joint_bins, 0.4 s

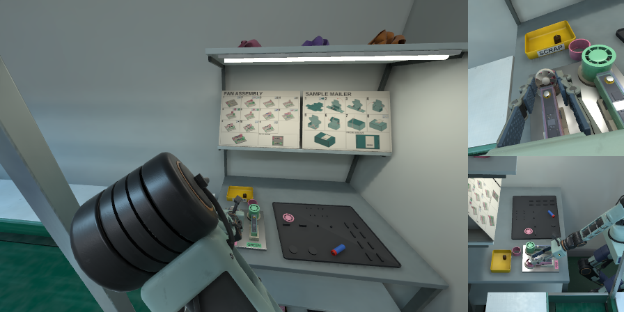R joints -71 35 -52 135 16 -27 27, 571 120 62, 84 -8 -54, -12 -99 -4, 39. Torso joints 235. Camera 12 132 605, 91 -3 -42, -3 -100 0

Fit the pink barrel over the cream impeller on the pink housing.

125 123 123 126 127 135 124 53 128
